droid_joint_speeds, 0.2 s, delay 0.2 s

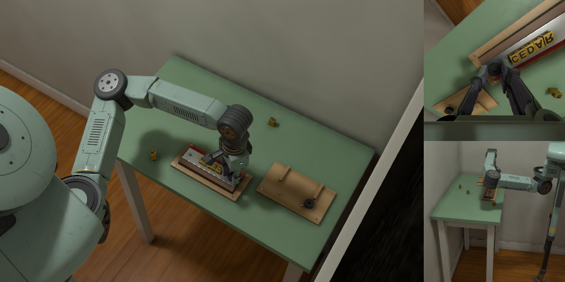R joints -40 100 75 117 74 98 125, 617 -142 54, -1 0 -100, 41 91 -1, 25. Torso joints 608. Base. Camera 104 -564 1195, 40 39 -83, 68 -73 -2

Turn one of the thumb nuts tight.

[0.00, -0.02, -0.01, 0.01, 0.01, 0.01, 0.19, 0.66, 0.000, 0.000, 0.000, 0.00]
